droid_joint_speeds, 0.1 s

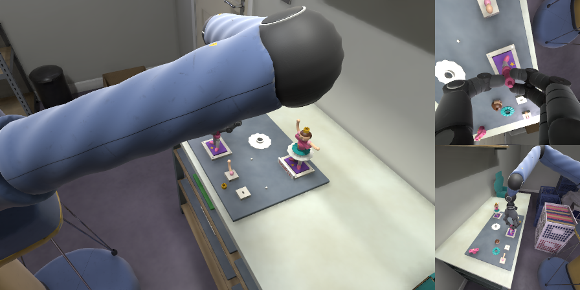R joints 116 31 -118 113 -66 19 22, 693 -106 99, -6 8 -100, -84 53 9, 6, tips 0 -15 157, 15 13 159, -15 15 160. Torso joints 601. Camera 252 -729 764, 42 59 -69, 82 -57 1

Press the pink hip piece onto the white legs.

[-0.02, 0.00, -0.01, 0.00, 0.01, -0.02, 0.00, 1.00, 0.000, 0.000, 0.000, 0.000, 0.000, 0.000, 0.000, 0.000, 0.000, 0.000]
